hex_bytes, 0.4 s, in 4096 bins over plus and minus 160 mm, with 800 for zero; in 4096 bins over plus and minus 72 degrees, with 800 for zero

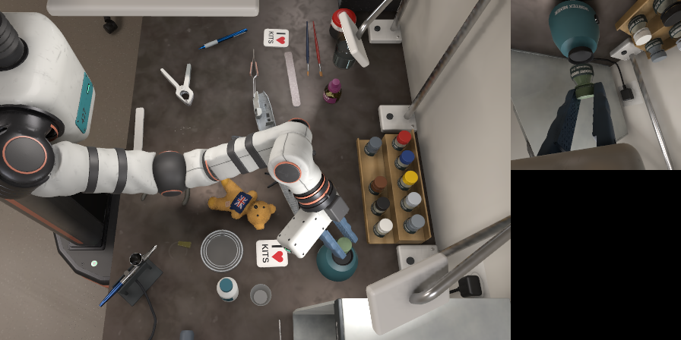R 177 783 190, 56 69 -46, 64 0 77, 27. Camera 917, 1 92 39, 100 -1 0

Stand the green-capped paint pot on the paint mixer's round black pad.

7F67F883D800800800C8B
